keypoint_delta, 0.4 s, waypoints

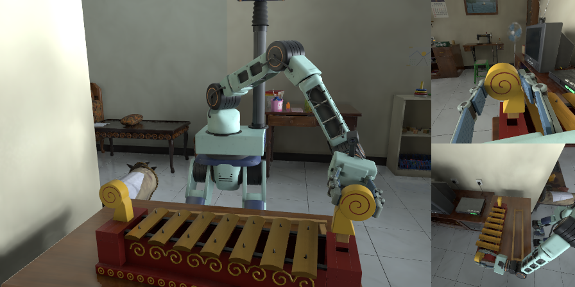R 272 266 605, -31 9 -95, -93 -23 28, 62. Base. Camera 1202, 0 23 97, 100 1 0

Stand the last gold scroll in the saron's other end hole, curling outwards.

R502512501486496504514502495 B500500500
